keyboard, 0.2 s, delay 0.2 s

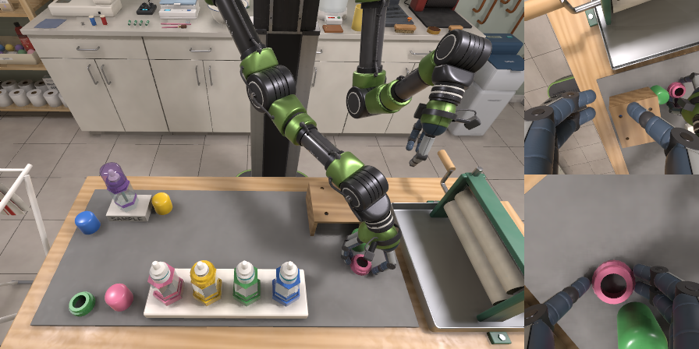R 268 706 326, -8 98 -15, -87 0 49, 51, tips 0 -35 145, 12 33 146, -12 34 147. L 383 500 515, 0 100 0, -36 0 -93, 36, tips 0 27 145, 12 -27 147, -12 -26 147. Base. Camera 734, 1 75 66, 100 -2 0

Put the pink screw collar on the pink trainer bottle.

R> x21 thumb 0 13 -4 index 0 -9 -2 middle 0 -9 -2
